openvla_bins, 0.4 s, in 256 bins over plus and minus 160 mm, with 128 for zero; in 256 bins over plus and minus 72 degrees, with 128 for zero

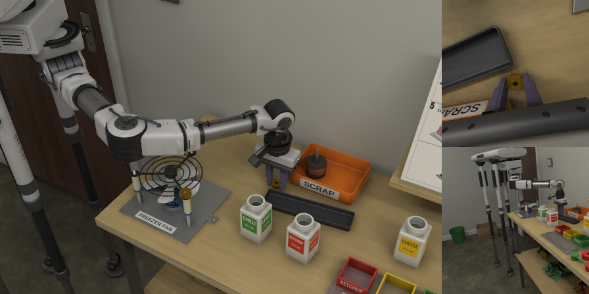R 149 96 1405, 5 77 64, -84 -31 44, 27. Base. Camera 998, -5 -76 -64

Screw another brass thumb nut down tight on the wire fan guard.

123 113 115 128 126 126 1 128 128 128
